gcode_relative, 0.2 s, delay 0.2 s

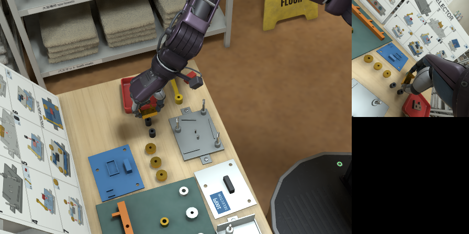R 605 -154 948, 0 -1 -100, 100 5 0, 19, tips 13 17 104, 12 60 105, 6 37 53, -8 34 48, -18 33 44. Base. Camera 766 552 1923, -18 -56 -81, -94 34 -3

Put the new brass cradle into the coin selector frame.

G91 G1 X-15.2 Y6.9 Z0.6 A0.3 B0.1 C12.9 S4.6
